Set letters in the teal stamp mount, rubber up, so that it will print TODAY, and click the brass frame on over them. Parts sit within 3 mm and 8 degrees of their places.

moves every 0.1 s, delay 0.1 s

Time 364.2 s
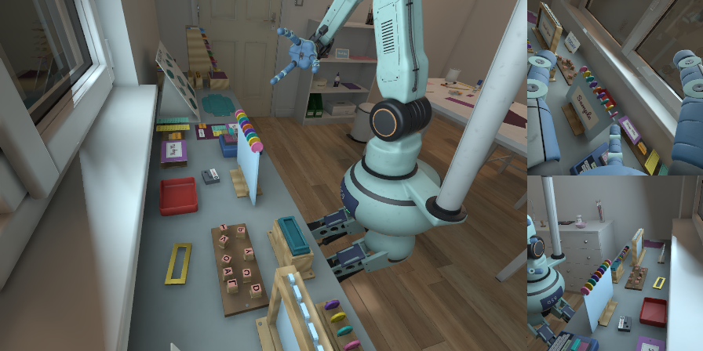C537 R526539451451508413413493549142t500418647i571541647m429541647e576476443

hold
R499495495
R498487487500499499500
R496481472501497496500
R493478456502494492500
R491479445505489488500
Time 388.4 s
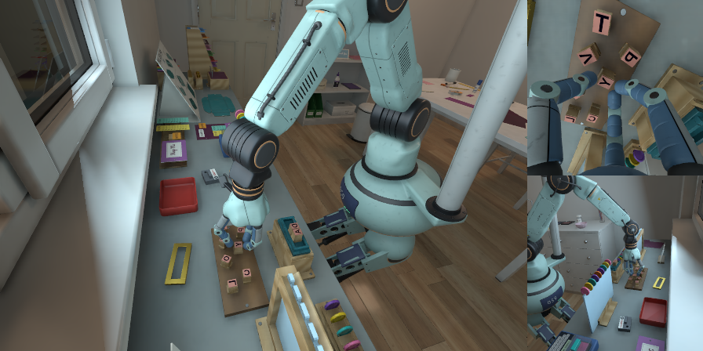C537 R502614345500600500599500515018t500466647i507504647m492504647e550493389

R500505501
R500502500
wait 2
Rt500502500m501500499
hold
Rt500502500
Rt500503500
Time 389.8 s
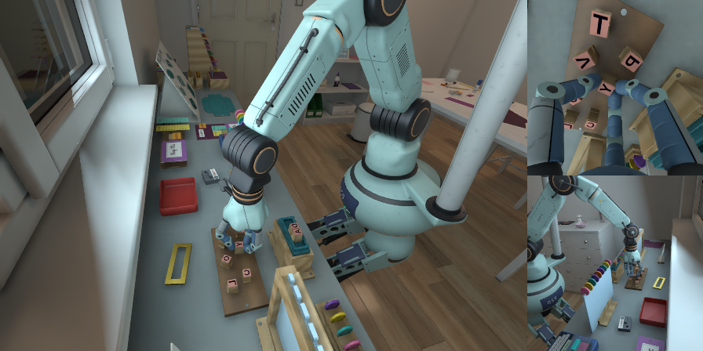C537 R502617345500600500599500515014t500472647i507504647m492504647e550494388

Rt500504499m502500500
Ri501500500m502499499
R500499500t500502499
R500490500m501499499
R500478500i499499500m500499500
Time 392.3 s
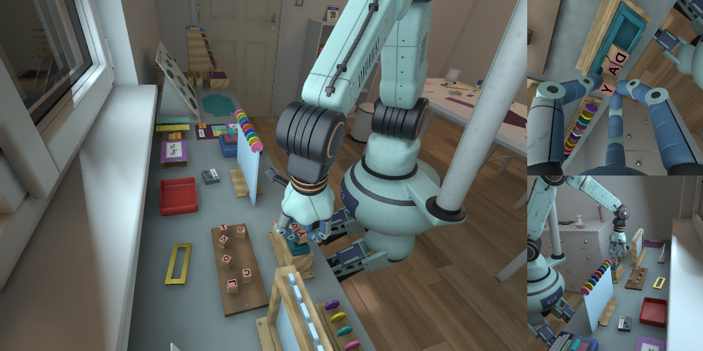C537 R533597339518597514594479526014t500473646i508505647m493505647e563485388

R498504501499501497500
R498505501
R499505500
R500503499
R499502499499500501500
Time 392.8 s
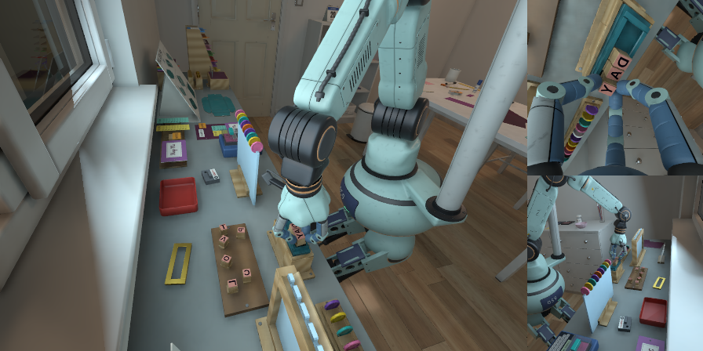C537 R533599339520597513594477525014t500473646i508505647m493505647e562486388

R500503501495500505500
R503504503491500509500
R504504503491500510500
R503504503494500508500
R501503501497500504500
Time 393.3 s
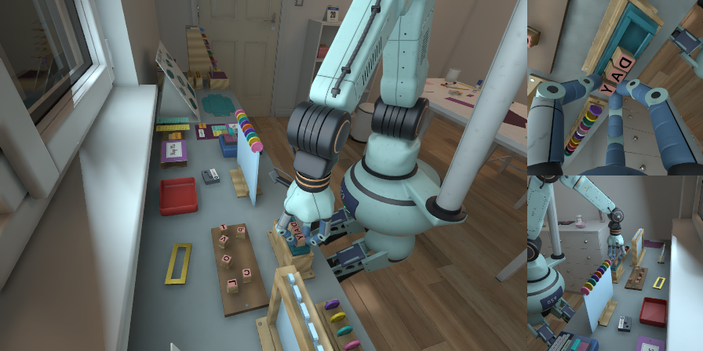C537 R533601340508600502596491527014t500473646i508505647m493505647e566482392

hold
R500500500
hold
Rt500499500
hold
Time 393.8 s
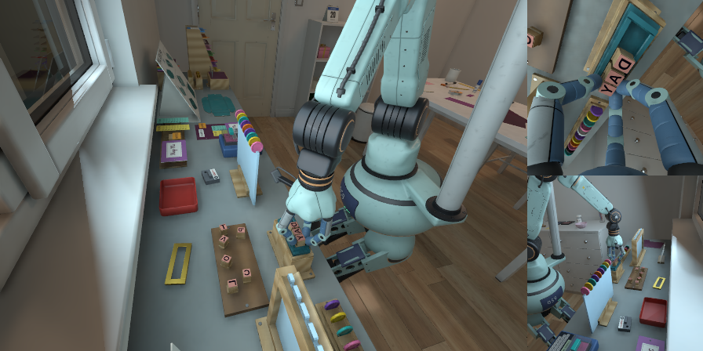C537 R533601340506600500596494527014t500473646i508505647m493505647e567481394

hold
Rt500499500
hold
Rt500499500
Rt500499500
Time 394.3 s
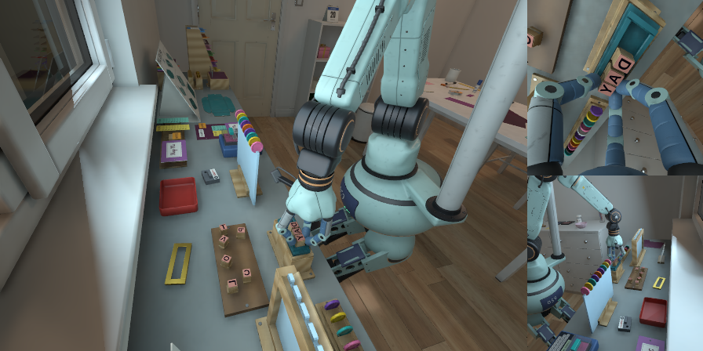C537 R533601340506600500596494527015t500471646i508505647m493505647e567481394

hold
Rt500499500
Rt500498500
hold
Rt500498500
Rt500498500
Rt500497500
R501499500t500498500
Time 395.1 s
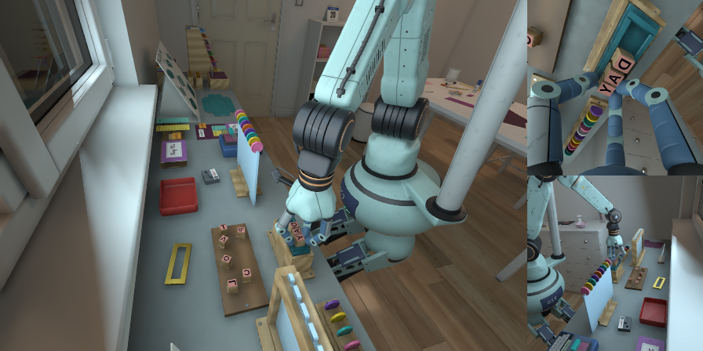C537 R533601340506600500596494527018t500468647i508505647m493505647e567481394

R502497501
R501490501
R498482500500501500500
R481482497500506501500
R462487493500513501500
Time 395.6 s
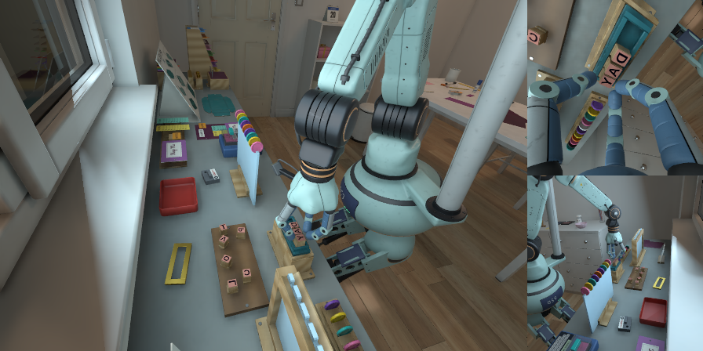C537 R530595339506600500597495524018t500466647i508504647m493504647e568480396

R450496491501519501500
R446504491501524503500
R448513492501526504500
R453520493501525503500
R462527494500522503500
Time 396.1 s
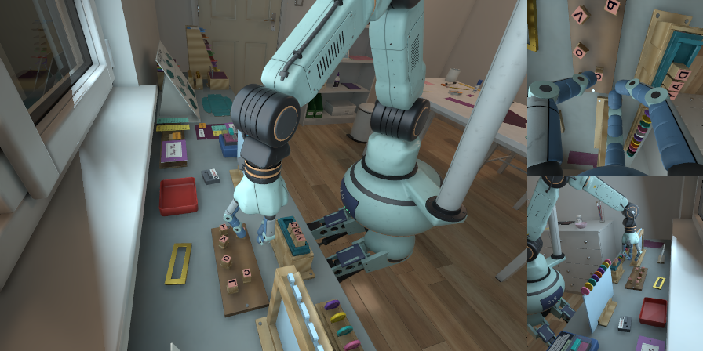C537 R506597335502600500599498486018t500466647i508504647m493504647e558487390

R474530496500516503500
R486525498500508502500
R494520499500503501500
R499511499
hold
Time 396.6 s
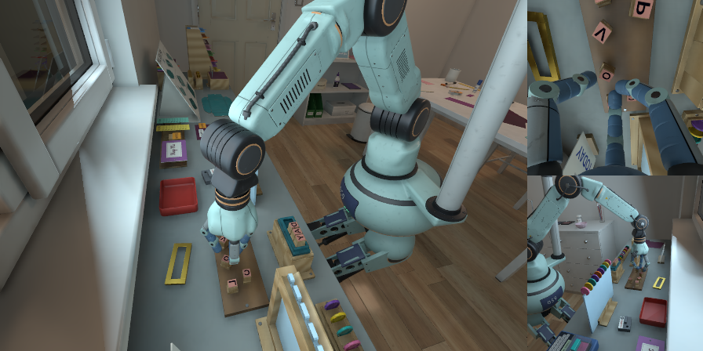C537 R495610334500600500594500466018t500466647i508504647m493504647e548498383

hold
hold
R500506501
R499512501500499500500
R499514500
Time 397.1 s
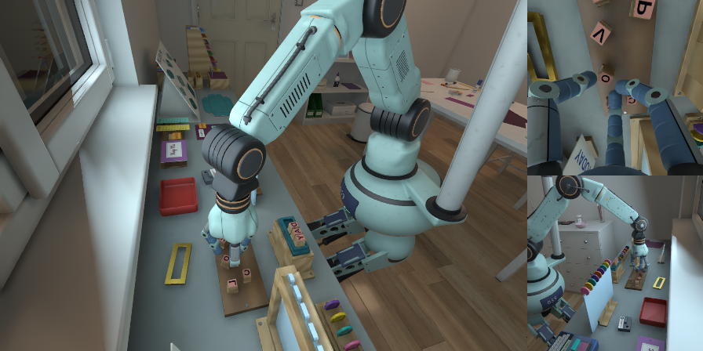C537 R496613334500600500594500467018t500466647i508504647m493504647e547499383

R500512500
R501508501
R500504500
R500502500
hold
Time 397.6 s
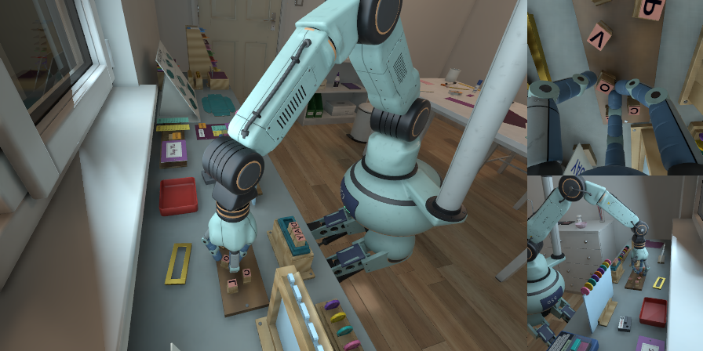C537 R496617334500600500594500467018t500466647i508504647m493504647e546501382

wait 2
Rt500502501
hold
Rt500502500
Rt500503500
Rt500503499
Rt500503500
Rt500503500
hold
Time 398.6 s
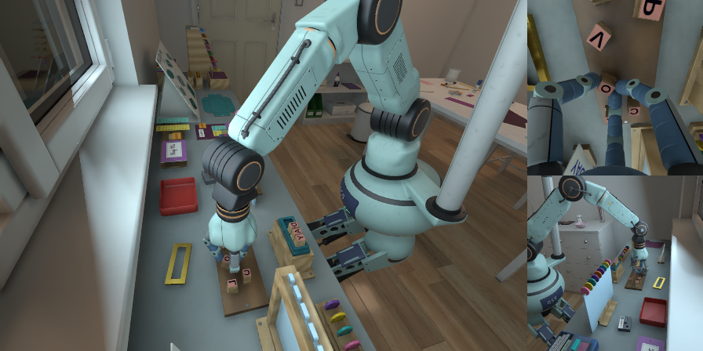C537 R496617334500600500594500467015t500471647i508504647m493504647e546501382

Rt500503499
Rt500504499i499499500
hold
Rt500504499m499499500
R500498500t500502500
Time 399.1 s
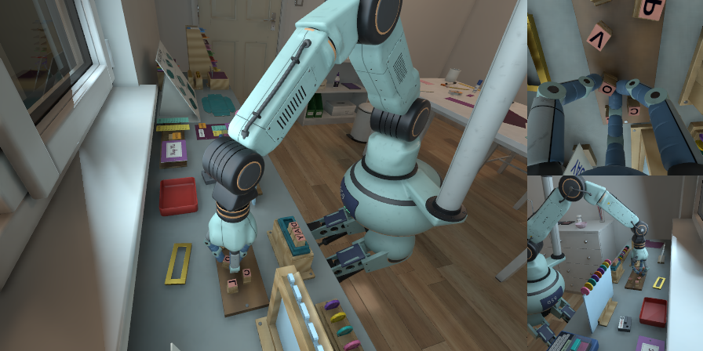C537 R496617334500600500594500467014t500473647i508505647m493505647e546501382

R500489500
R500478500500501500500t500502499
R504466502500508501500
R507459504500518502500i500499500
R511465506500531503500
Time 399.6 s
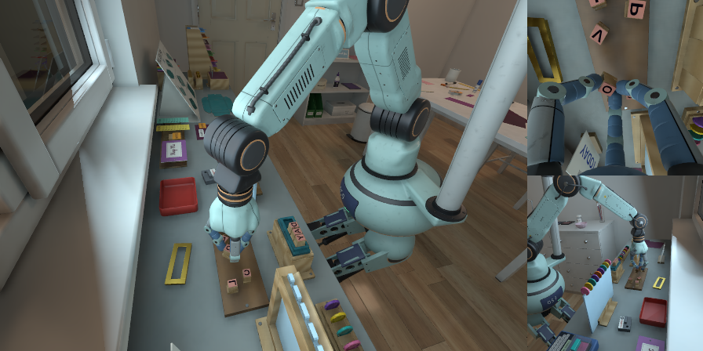C537 R497605334498600500591501459014t500473647i507505647m492505647e550496384

R514477507499543503500
R515485509498547504500
R516487510497549504500
R518489510496549503500
R518491510495548503500
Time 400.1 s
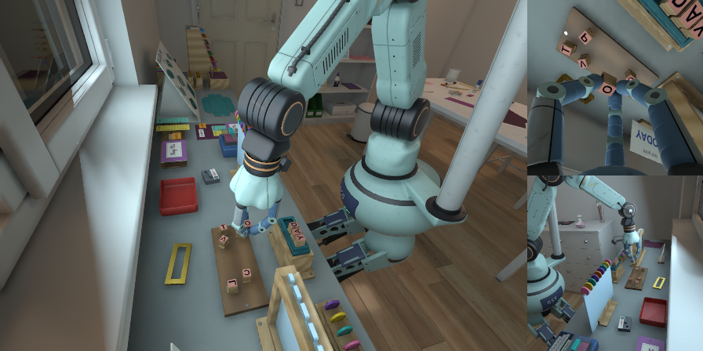C537 R505593339490600499523502403014t500473647i508505647m492505647e562484393

R518493511494549503500
R519494511493549503500
R519495511492548503500
R520495512491549502500
R521497512490549501500
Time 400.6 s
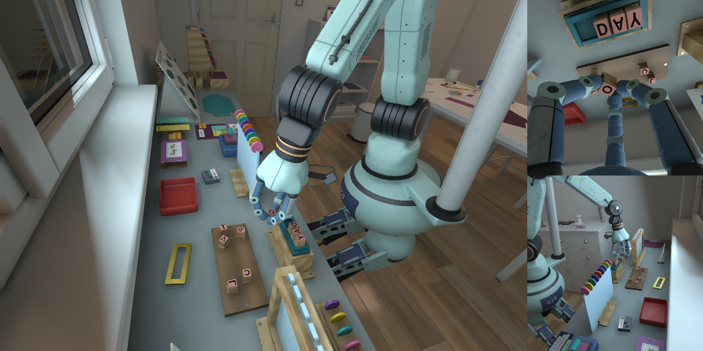C537 R515590346483598497437487423014t500473647i508505647m492505647e571477402

R521500513490546501500
R520506513492536501500
R519513512494524500500
R513517507496513499500
R504516502499505500500
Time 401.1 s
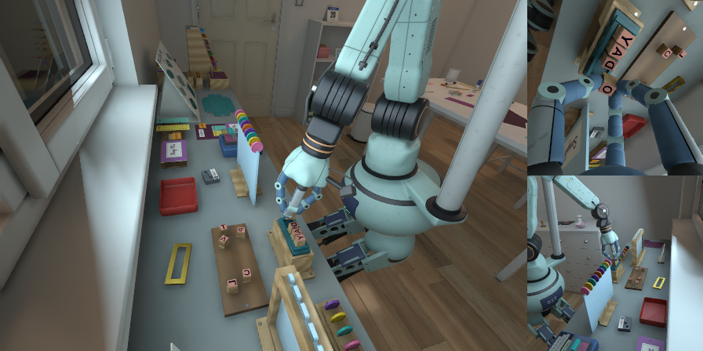C537 R525594352480598494406479472014t500473647i508505647m492505647e576474407

R500511500500501500500
hold
hold
hold
R500501500500497501500
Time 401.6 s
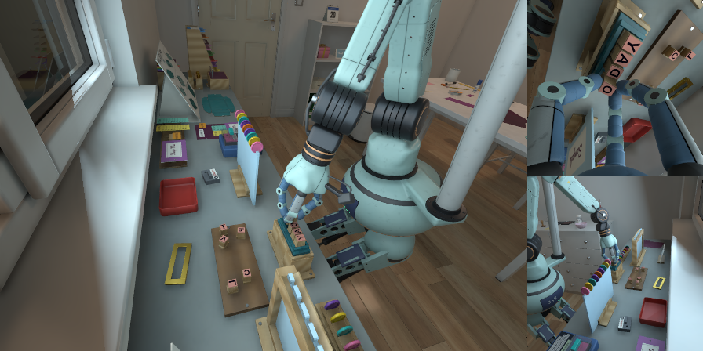C537 R526597352480598494406479473014t500473647i508505647m492505647e575474406

R500502501499495501500
R500503501499496501500
R500504501
R501503500501500500500
R501502500501500498500
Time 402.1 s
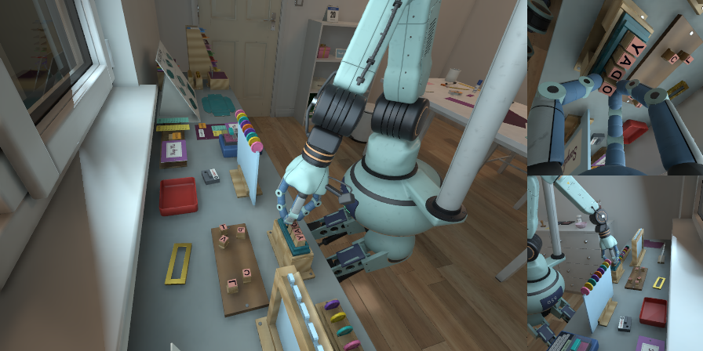C537 R526598352479597493408477468014t500473647i508505647m492505647e575475406

R499503499502500493500
R497505497503500489500
R497505494503500489500
R499503493502500491500
R500501495
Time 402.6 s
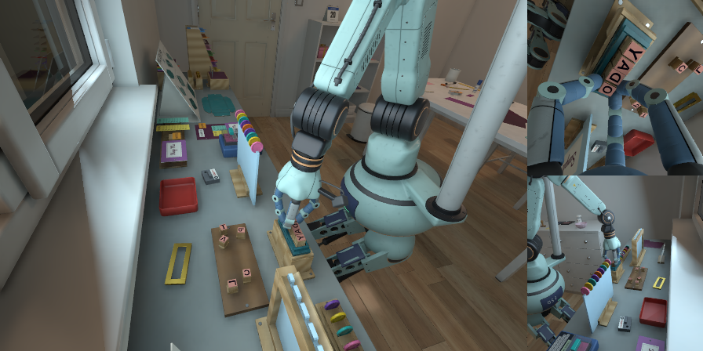C537 R525600350493600497406492467014t500473647i507505647m492505647e570477402

hold
R500500500
hold
Rt500499500
hold
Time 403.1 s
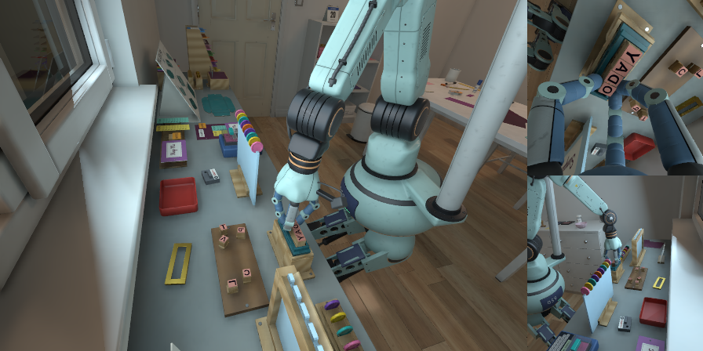C537 R525601350495600497406494467014t500473647i507505647m492505647e569478400

hold
Rt500499500
Rm499499500
Rt500499500
Rt500499500
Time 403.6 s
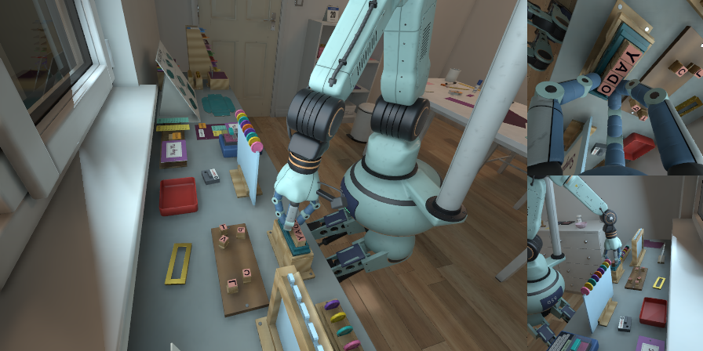C537 R525601350495600497406494467016t500471647i507504647m491504647e569478400

hold
Rt500499500
hold
Rt500499500
hold
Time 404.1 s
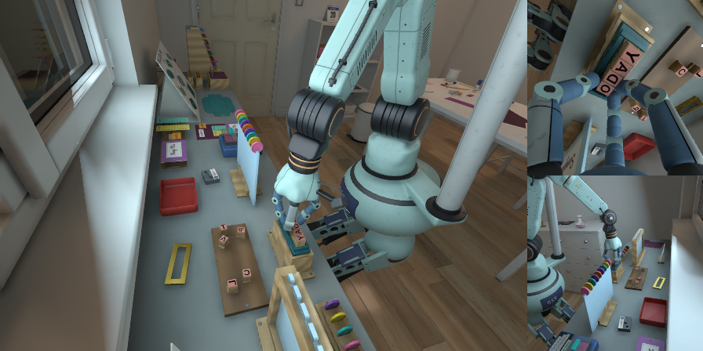C537 R525601350495600497406494467017t500470647i508504647m491503647e569478400

Rt500499500
Rt500497500
R499499500
R498497499
R498489499
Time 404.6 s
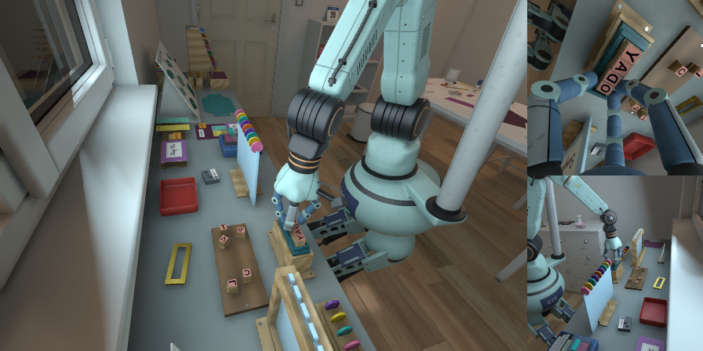C537 R525600349495600497406494467019t500466647i508504647m491503647e569478400

R496482501500502500500
R482482506500513499500
R466487510500525498500
R459495512500535498500
R459500512500542498500
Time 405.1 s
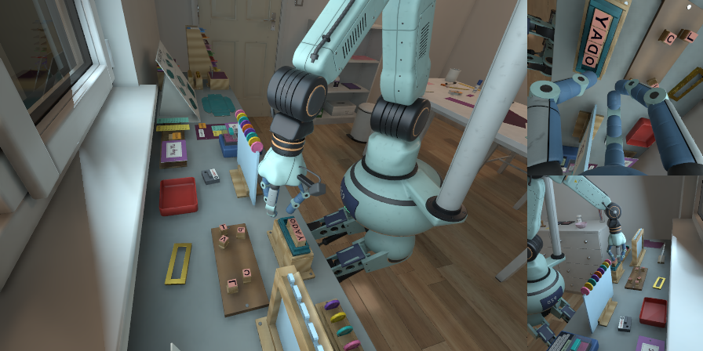C537 R515593352496600498400496493019t500466647i508504647m491503647e569478402

R460505512500546499500
R460510512500547499500
R463516511500545499500
R467520510500543499500
R474525508500536499500
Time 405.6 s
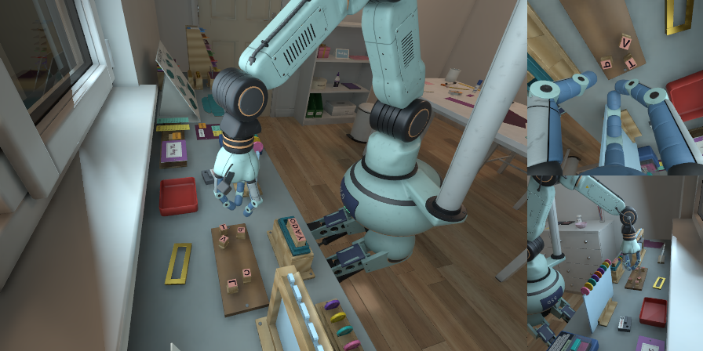C537 R493598359499600500430500571019t500466647i508504647m491503647e556485399

R481527506501526500500
R489524503501515501500
R495517501500506501500
R499510501
hold
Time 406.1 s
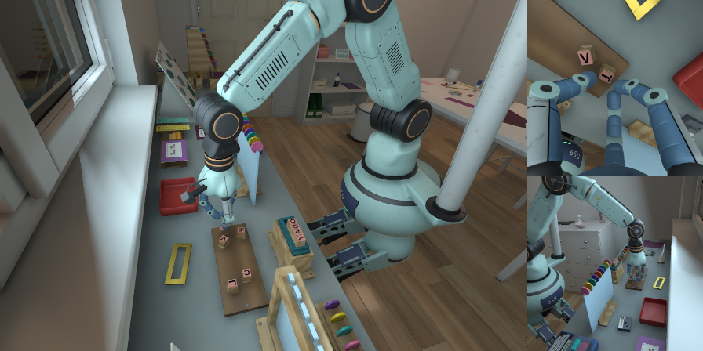C537 R486610361500600500458500591019t500466647i508504647m491503647e546494396

R501500500
hold
hold
hold
R500502501
R500504502
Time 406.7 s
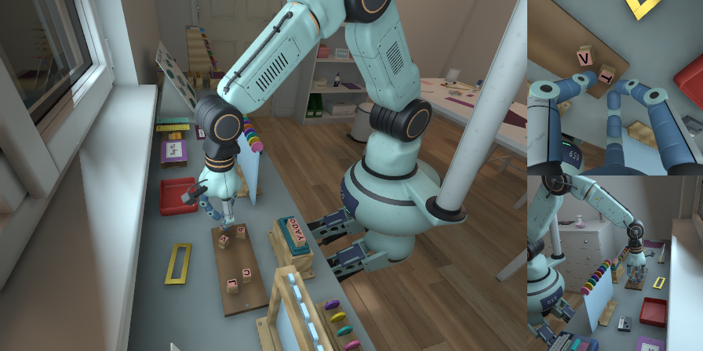C537 R486610361499600500457500590019t500466647i508504647m491503647e546494396

R500507501
R500509500
R500511500
R500511500
R500508500
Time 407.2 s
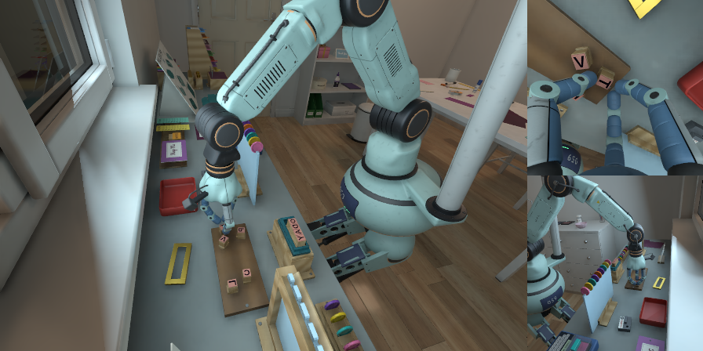C537 R486616361500600500457500590019t500466647i508504647m491503647e544496395

R500504500
R500502500
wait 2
Rt500502500
hold
Rt500502500
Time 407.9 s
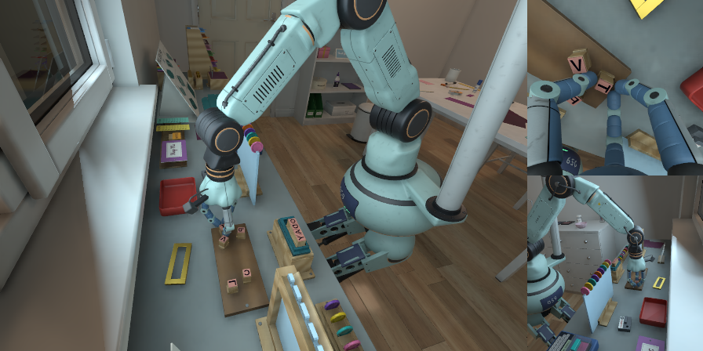C537 R486617361499600500457500590018t500467647i508504647m491503647e544497395

Rt500502500
Rt500502500
Rt500502500
Rt500502500
Rt500503500
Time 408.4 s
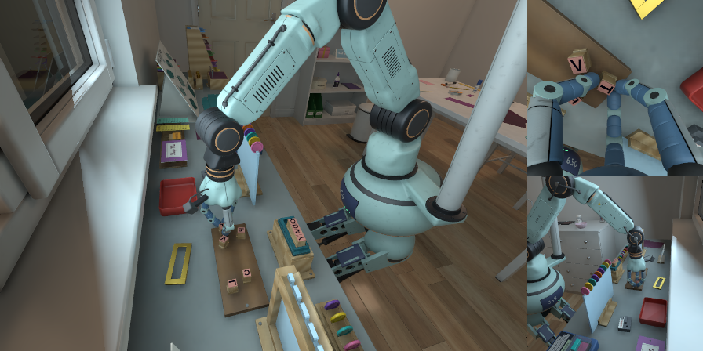C537 R486617361500600500457500590016t500470647i508504647m491503647e544497395

hold
Rt500503500
Rt500504499
hold
R500498500t500502499
R500490500t500502499m499499500
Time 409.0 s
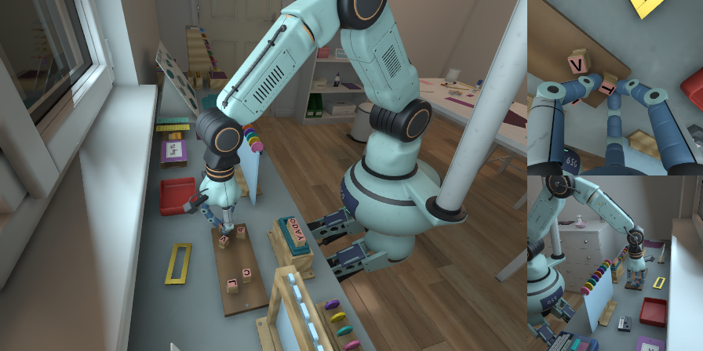C537 R486617361500600500457500590015t500473647i507505647m491504648e544497395

R501480500500499500500
R507469499500490502500
R515461498499479503500
R524464497499467505500
R531472496500459506500
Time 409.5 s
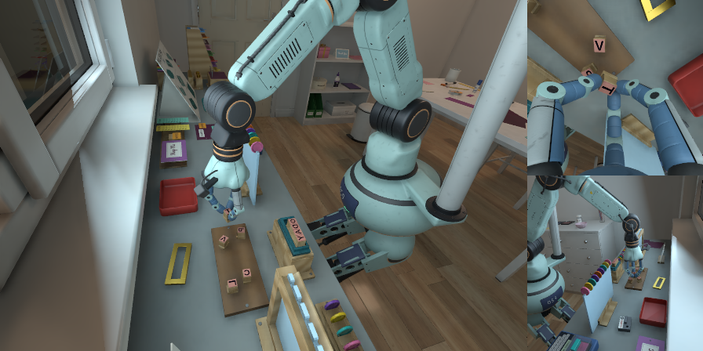C537 R492600361494600498432498573015t500473647i508505647m490504648e555486400

R536480495500456507500
R540486494500455508500
R541492495500456508500
R541497495501457507500
R538502495501464506500
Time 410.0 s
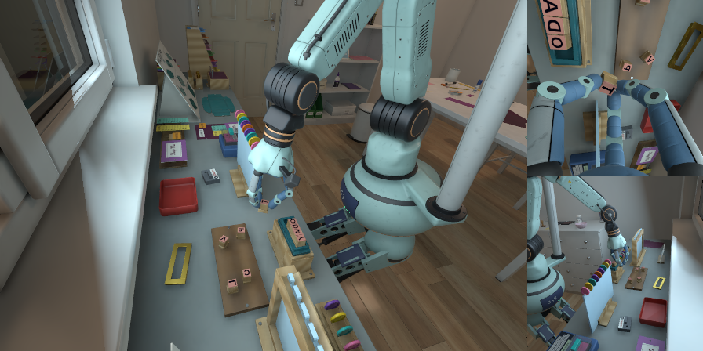C537 R513593357484598490401484499015t500473647i508505647m490504648e573475408

R533505495501474505500
R523508497500485503500
R514510498500494501500
R506507499
hold
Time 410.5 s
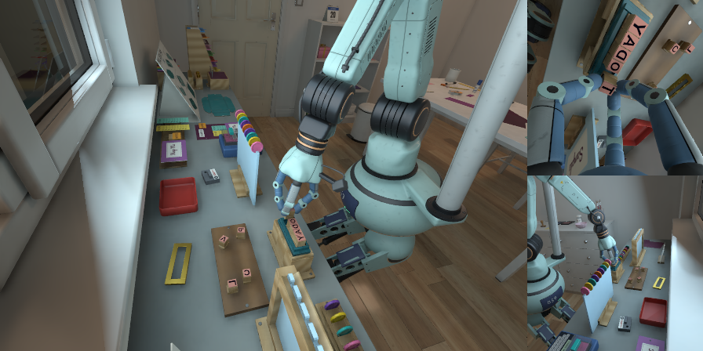C537 R524597356482597486406478474015t500473647i508505647m490504648e577473410

hold
hold
R500501498498500500500
R500503496497499501500
R501504497
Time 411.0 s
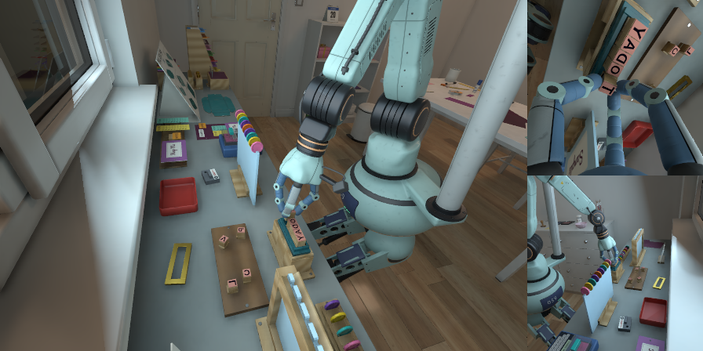C537 R524597355482597484406478474015t500473647i508505647m490504648e577473410

R501504499
R500503501500500499500
R500502501501500498500
R499502499505500495500
R498504497508500491500
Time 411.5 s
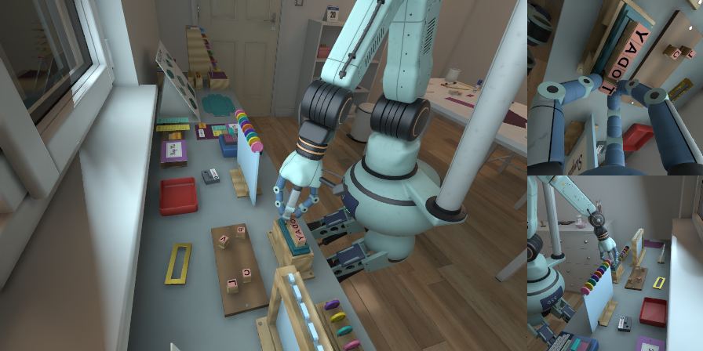C537 R525599355483597485406480473015t500473647i508505647m490504648e576474409

R496505496508500491500
R497504497507500492500
R499502499
hold
hold
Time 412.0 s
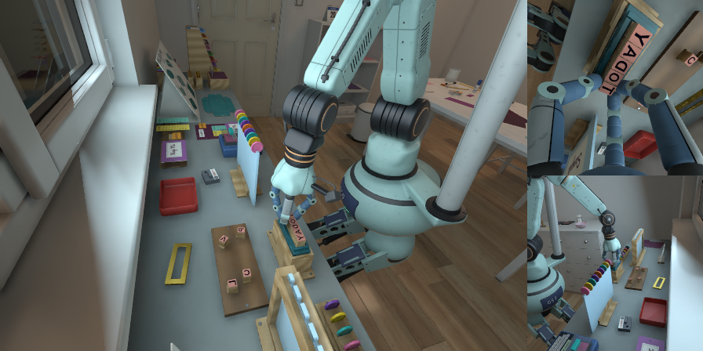C537 R524601354495600496404495472015t500473646i507505647m490504648e569477403

Rt500499500
hold
hold
Rt500499500
Rm500499500
Rt500499500
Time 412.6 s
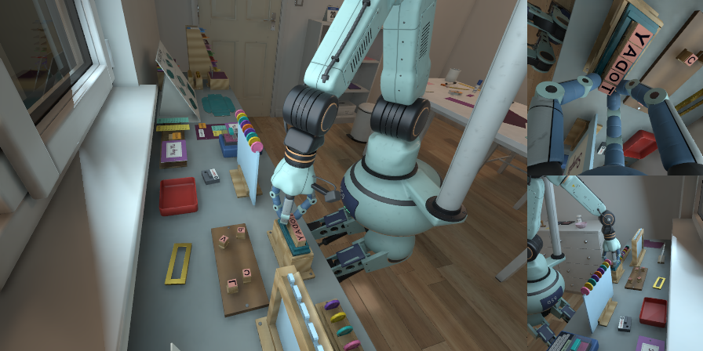C537 R524601354495600496404494472017t500471647i508505647m489504648e569477403

Rt500499500
hold
Rt500499500
hold
Rt500499500
hold
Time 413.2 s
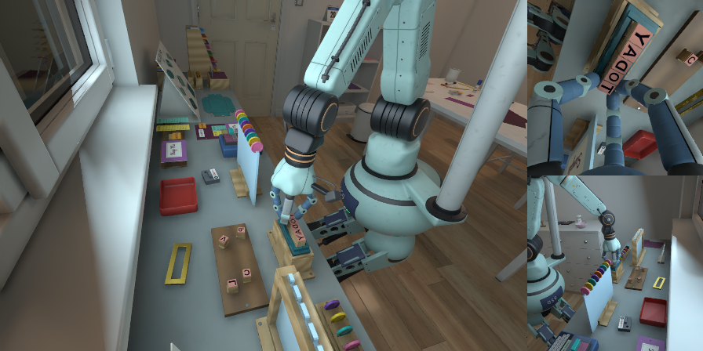C537 R524601354495600496404494472018t500469647i508504647m489503648e570477403

Rt500496500
R499499499
R498497499
R498492500
R501486499
R506481493
R510478488
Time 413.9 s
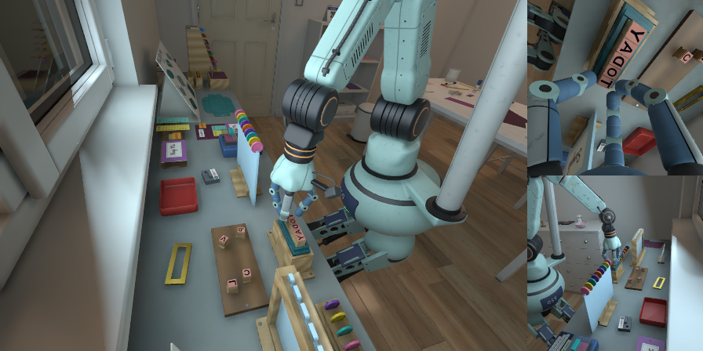C537 R523597354495600496404494472020t500466647i508504647m489503648e571476404

R508486491
R503495497
hold
hold
Rm499501500
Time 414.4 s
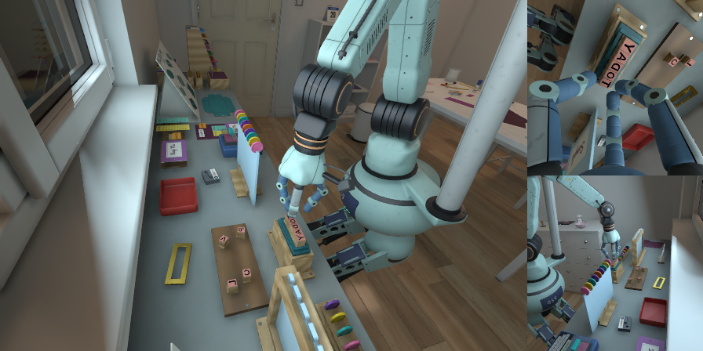C537 R526591350495600496404494472020t500466647i508504647m489503648e574475405

Rt500494502i509505503m491506503
Rt500478504i530517507m472518506
Rt500466503i550529504m453530503
Rt500462498i554531496m450532496
Ri538523492m463523492
Rt500485496i520512493m481512493
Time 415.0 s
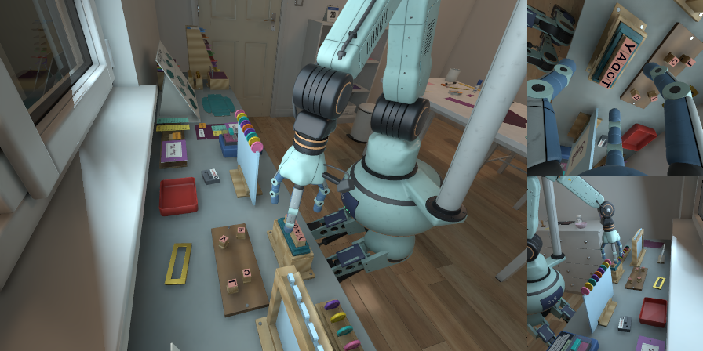C537 R526591350495600496404494472107t500433650i551529653m448529653e574475405

hold
hold
hold
R495500499t500506500i495497500m505497500
R488499499500501500500t500514500i490494500m511493500
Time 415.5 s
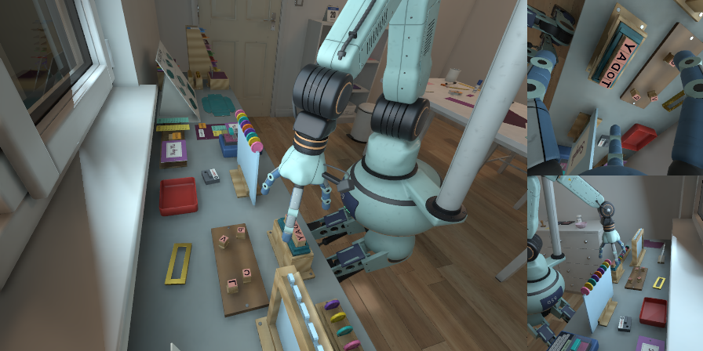C537 R526591350495600496404494472142t500418646i570541647m430541646e574475405

R480498498500502500500i490494500m510494500
R474497497500504500500t500509500i491495500m510494500
R467498496501507499500t500506500i491495500m510494500
R461498495501511499500i490494500m510494500
R458500495501513499500t500505500i491495500m510494500
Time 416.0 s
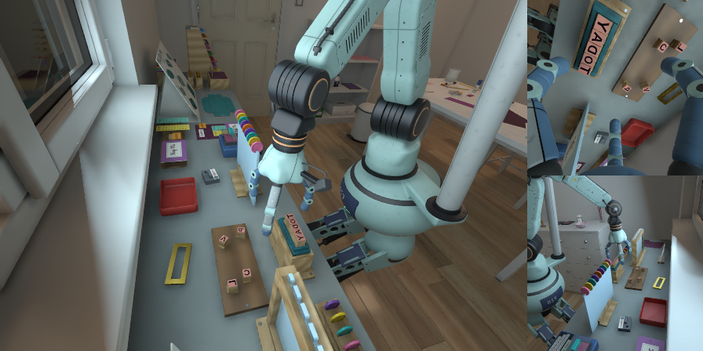C537 R515590349496600497402496478115t500434647i557533647m444532647e568478402

R458501495500514500500t500506500i491494500m510494500
R458504495500514500500t500508500i490494500m510494500
R458507495500514500500t500509500i490494500m510494498
R458510495501515499500t500509500i490494496m510494494
R459513496501515499500t500509500i490494491m510494490
